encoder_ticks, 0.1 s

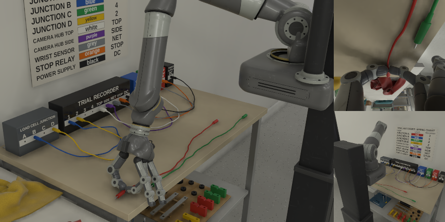R joints -22 66 30 110 -142 8 -11, 344 466 10, -6 42 -91, -100 -3 5, 0, tips 0 -16 157, 30 113 166, 0 8 160, -30 113 166. Torso joints 945. Base. Camera -387 1323 761, 52 -76 -40, -82 -58 3
1793,2803,2385,3304,432,2133,1925,0,0,-16,157,30,113,166,0,8,160,-30,113,166,945,0,0,2048

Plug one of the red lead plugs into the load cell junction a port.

1790,2787,2382,3312,442,2125,1928,0,0,-13,156,30,105,171,0,5,159,-30,105,171,945,0,0,2048
